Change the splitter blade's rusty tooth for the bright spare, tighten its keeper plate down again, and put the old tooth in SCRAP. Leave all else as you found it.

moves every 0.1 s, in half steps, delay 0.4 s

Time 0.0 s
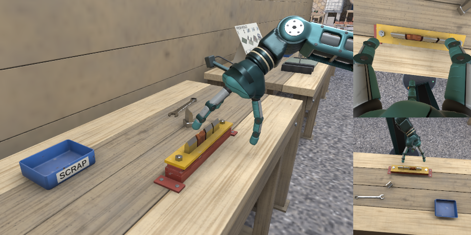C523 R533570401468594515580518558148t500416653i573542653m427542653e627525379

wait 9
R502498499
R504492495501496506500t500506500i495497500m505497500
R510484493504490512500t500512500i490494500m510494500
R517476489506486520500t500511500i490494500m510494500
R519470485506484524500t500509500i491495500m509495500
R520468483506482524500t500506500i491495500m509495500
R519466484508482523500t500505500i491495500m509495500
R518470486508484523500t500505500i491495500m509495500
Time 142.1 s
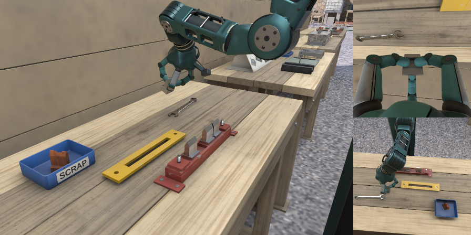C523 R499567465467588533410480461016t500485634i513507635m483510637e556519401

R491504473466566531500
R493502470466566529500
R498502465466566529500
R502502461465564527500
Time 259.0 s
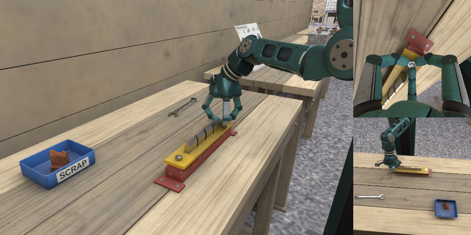C523 R540589440500600500589500454016t500483636i514508636m485508636e586523373

R498500501500424500500t500507495i490494493m509495493
R498500501498466501500t500508496i490494493m510494493
R500498500500522500500m509495494
R500498500500574500500
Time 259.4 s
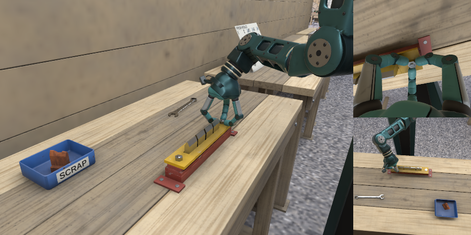C523 R540589440500600501596500528017t500483636i514508636m485508636e581524381

R500500500500602500500t500504498i494496496m507496496
R500500500500608500500i493496496
R500500500500602500500t500505497i492496495m508495495
R500500500500596500500t500506497i491495494m509495494
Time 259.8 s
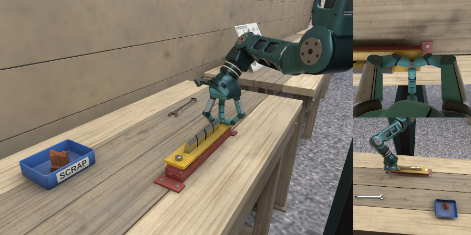C523 R540589440500600500593500537012t500486635i512507635m487508635e579524386

R500500500501576502500t500503498i495498497m505497497
R498498501501544502500t500499500i499500500m501500500
R500500500500498500500i501500500m499500500
R500500500500448500500t500498500i501501500m498501500
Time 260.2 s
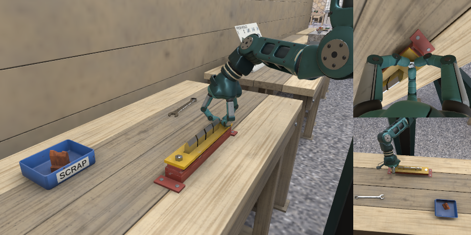C523 R540589440500600500593500462012t500486635i512507635m487508635e584523375

R500500500500416500500t500498499i502501499m498501499
R498500501500400500500t500497500i503502500m497501500
R498500501500394500500t500502500i498499499m502499499
R498500501500392500500t500506499i493496497m507496497
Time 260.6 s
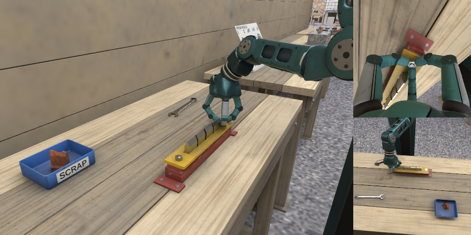C523 R540589440500600500584500446015t500484635i513508635m486508636e586523372

R500500500500404500500t500509496i488493493m511493493
R500500500500438500500t500508496m510494494
R500500500500486500500i490494494m510494494
R500500500500546500500t500506497i491495495m509495495
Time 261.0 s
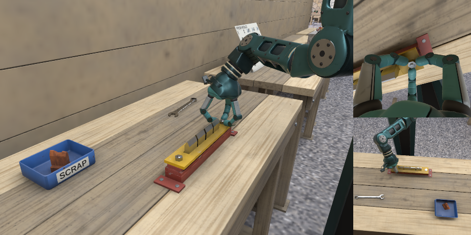C523 R540589440500600500599500516017t500483635i514508635m485509635e581524380

R500500500498588501500t500506496i490494494m510494494
R500502500498606501500i491495494m509495494
R500502500500606500500t500505497i492496495m508496495
R500502500500602500500t500504498i493496496m506496496
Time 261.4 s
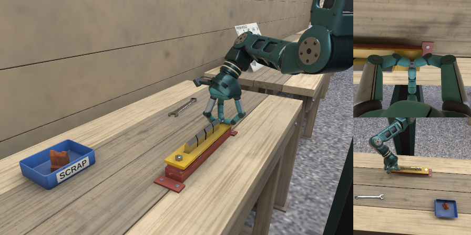C523 R540589440500600501589500545012t500486635i512507635m487508635e579524387

R500502500500594500500t500503498i495497497m505497497
R500502500501564502500t500501499i498499499m502499499
R498502501503528501500t500499500i501500500m499500500
R500502500502478499500t500499500
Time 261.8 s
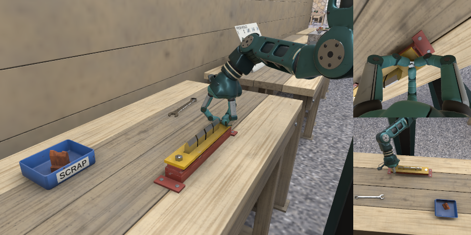C523 R540589440500600500596500473012t500486635i512507635m487508635e583524377

R500502500499434498500t500498500i502501500m498501500
R500502500500408500500t500498500i502501500m498501500
R498500501500396500500i502501501m498501501
R498500501500392500500t500504499i496497498m504498498
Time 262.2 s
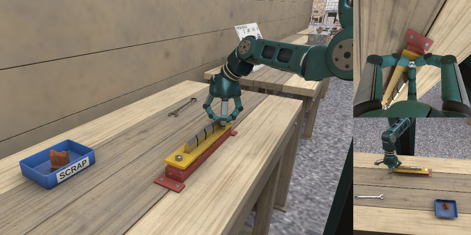C523 R540589440500600500581501441014t500485636i513507635m486508635e586523372

R501500502500392500500t500508497i491495495m509495495
R501500502500418500500t500509495i488493492m512493492
R500498500500456500500m510494494
R500500500500508500500
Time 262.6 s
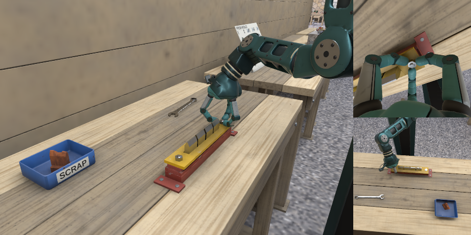C523 R540589440500600500600500505019t500483636i515509636m484509636e582524378

R500500500500558500500t500506497i493496496m507496496
R500500500498564501500t500503499i496498498m504498498
R500500500498534501500t500499500i500500499m501500500
Ri501500499m499500499
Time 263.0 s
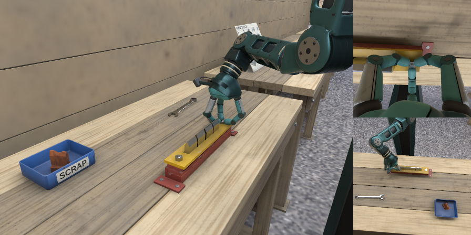C523 R540589440500600501587500550012t500486635i512507635m487508635e579524387

Rt500498499i501501499m499501499
Rt500498500i502501500m498501500
Rt500497500i503502500m497502500
Rt500495501i505503501m495503501
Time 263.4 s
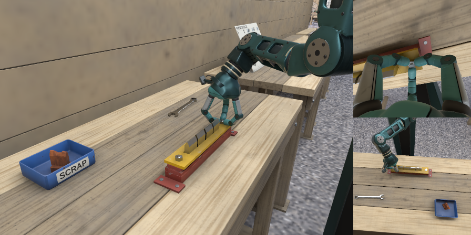C523 R540589440499600500598501519014t500485636i513507635m486508635e580524382

Rm496502501
Ri503502501
hold
Rt500499500
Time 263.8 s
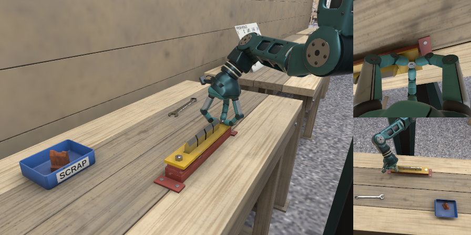C523 R540589440499600500598501519020t500482636i515509635m484509635e580524382

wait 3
R500478500t500496501i504502501m497502501
R497458504503496501500t500495501i505503501m496502501
R490456519512482505500t500496500
R480466535521464510500
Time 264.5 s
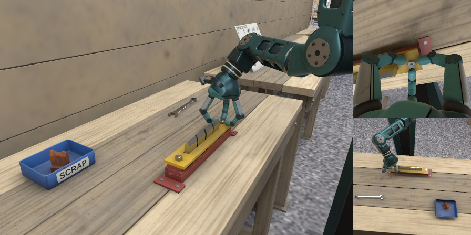C523 R540589440499600500598501519028t500478636i519511636m481511636e580524382

R473478548528448510500
R469486554531438508500
R469490554532432506500
R471492553534428500500
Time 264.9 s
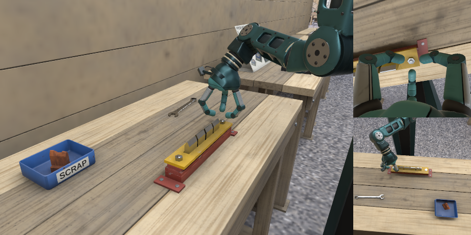C523 R538582443497600506596502528037t500473637i523513637m477513637e580524382

R474492550535428493500
R476492544535428489500
R476492541533428485500
R476492541534428483500
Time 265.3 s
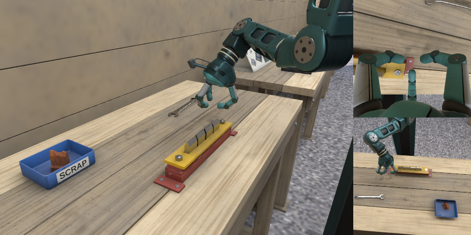C523 R532579455484596524573495568037t500473636i524514637m477513637e578524390

R478492541529430478500
R481492537526430473500
R481492537523430470500
R480492535522430468500
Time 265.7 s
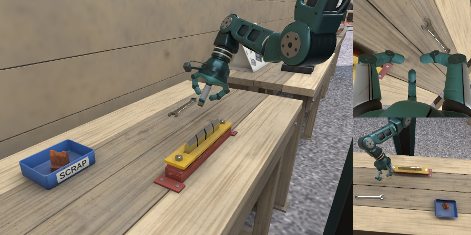C523 R527577464476590537528470591037t500473636i524514637m477513637e573523398

R481492532521430467500
R483492532521430467500
R484492531522432468500
R486492530524432467500
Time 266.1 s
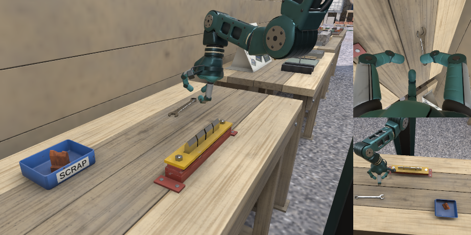C523 R522575473473588540473453584037t500473636i524514637m477513637e567520406

R485492528523430466500
R485492528521430467500
R487492527521430467500
R486494525521430467500
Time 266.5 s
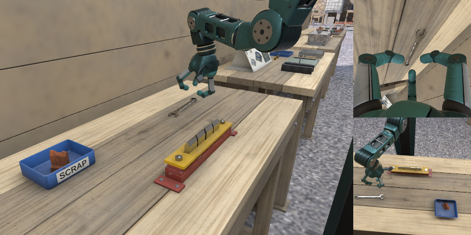C523 R519574479473588540426455550037t500473636i524514637m477513637e560517412

R488492524519430468500
R488492524516430465500
R488492524510430463500
R488492524506430463500
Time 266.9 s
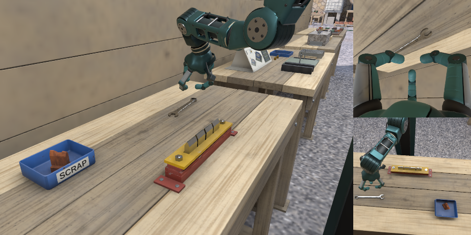C523 R516572486474588540404473498037t500473636i524514637m477513637e557516412

R489492526500430466500
R491490525496430466500
R490490523492432468500
R491490522492436471500
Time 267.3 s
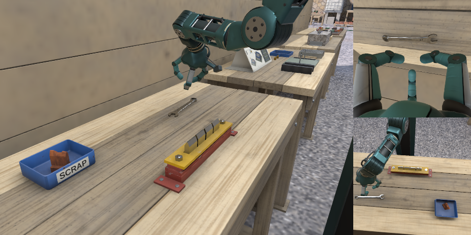C523 R513571491477591535415499447037t500473636i524514637m477513637e555516412

R490492521488444477500
R492492520485450481500
R491492518485456483500
R493494517485462485500
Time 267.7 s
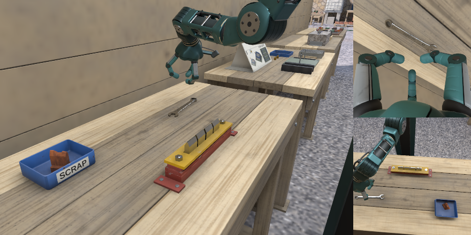C523 R511569496485596522453513413037t500473636i524514637m477513637e553514416

R496494513486468487500
R497494511488476490500
R497496506493486495500
hold
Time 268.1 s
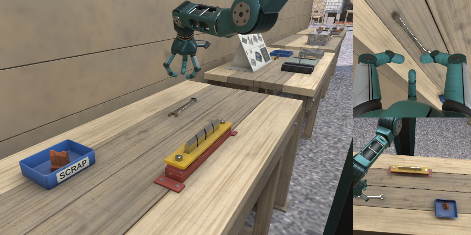C523 R509567500494600508488507401037t500473636i524514637m477513637e550509423

hold
hold
R502508499e502510499
R500524500e502526499
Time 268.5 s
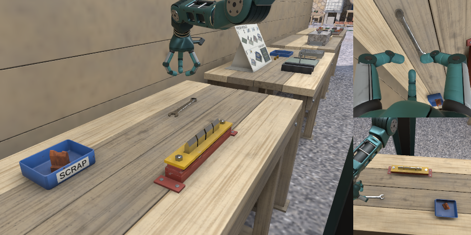C523 R509567501500600500504500400037t500473636i524514637m477513637e547504430

R500540500e500540500
R500550500e500544500
R500554500e500542500
R500550500e500542500
R500542500e500542500
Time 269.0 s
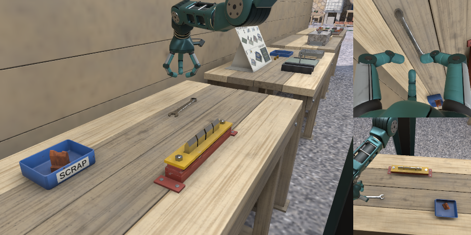C523 R509569501500600500504500400037t500473636i524514637m477513637e548506430

R500540500e500542500
R500540500e500542500
R500534500e502544499
R500518500e502534499
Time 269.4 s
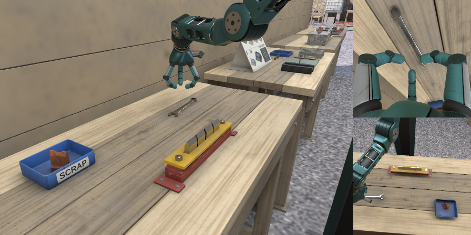C523 R509580501500600500504500400037t500473636i524514637m477513637e547515430

hold
hold
hold
hold
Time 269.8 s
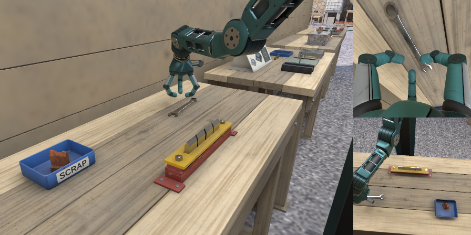C523 R509588501500600500504500400037t500473636i524514637m477513637e548524430

hold
hold
hold
hold
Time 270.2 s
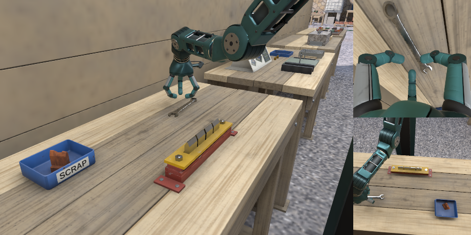C523 R509589501500600500504500400037t500473636i524514637m477513637e548526430

R501516497
R501530497
R501538497
R499538498
R499536498
R500530500500500500500
R501522502
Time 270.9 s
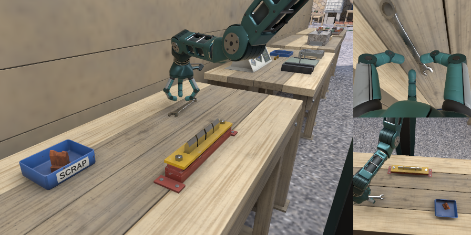C523 R509592501500600500504500400037t500473636i524514637m477513637e548526430

R500516500
R500508500
hold
Rm499501500
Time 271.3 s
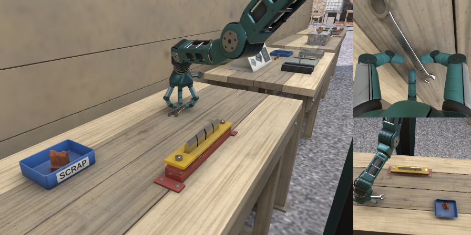C523 R509599501500600500504500400037t500473636i524514637m477513637e546525431

Rt500504500i498499500m502499500
Rt500509500i493496500m507496500
Rt500512500i490494500m510494500
Rt500510500i490494500m510494500
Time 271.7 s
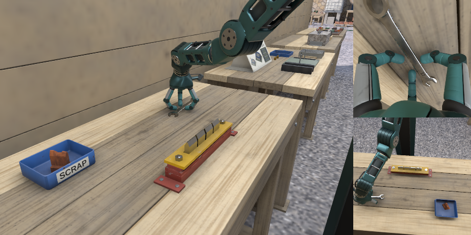C523 R509601501500600500504500400037t500473636i524514636m477513636e546524432

Rt500501500i500500499m501499500
Rt500496498i498499497m501500497
Ri497498497
R502504499t500501499i494496498m504498498
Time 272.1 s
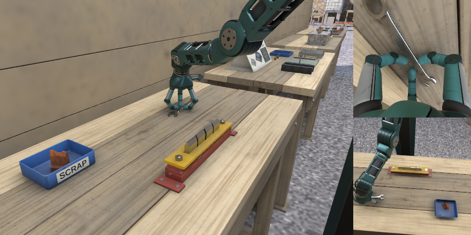C523 R509601501500600500504500400022t500483637i519511637m483510637e546524432

hold
hold
hold
R500502500
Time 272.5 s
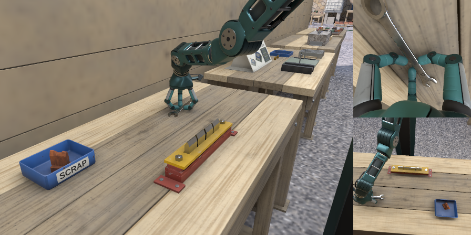C523 R509601501500600500503500400023t500480635i519511635m484509635e546524432

R500498500
R500494500
R499490498
R499484498
R500482500
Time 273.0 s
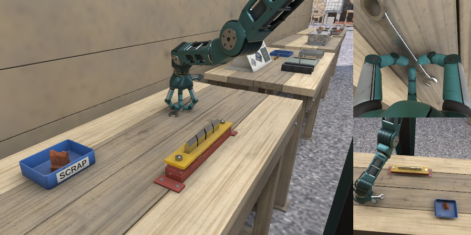C523 R509601501500600500503500400020t500482635i518511637m486508635e546524432

R500478500
R500474500
R500472500
R500474500
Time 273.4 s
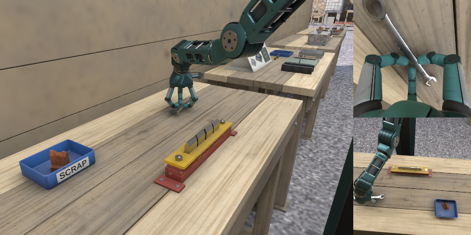C523 R509599501500600500504500400020t500482636i518510637m486508636e547525431

R500484500
hold
R500498500
hold
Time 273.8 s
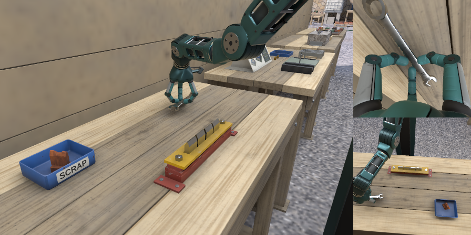C523 R509594501500600500504500400020t500482636i518510637m486508636e547526430

R501496497i494497496m503498498
R498486492500498500500
R495476482500496500500
R491470462500494500500t500502499i494496496m503498498
R488468441500490500500i493496496
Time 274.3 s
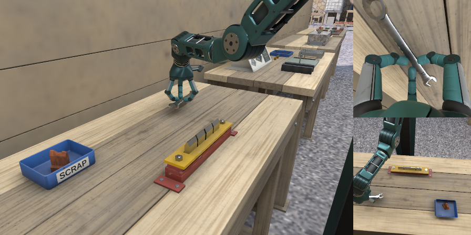C523 R509592501500600500504500400020t500482636i518510637m486508636e547526430

R484466421499486498500
R482462408499482498500
R478460401500478500500
R477458399498474501500
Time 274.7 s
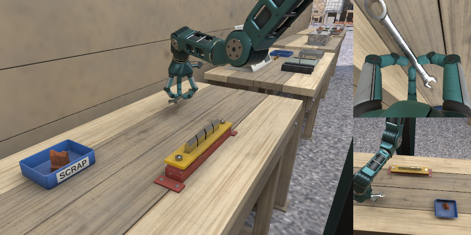C523 R508587495500600500507500400019t500483635i518510637m487508635e549529426

R477458399497472499500
R477458399499472498500
R476458397500472500500
R478458397498472501500
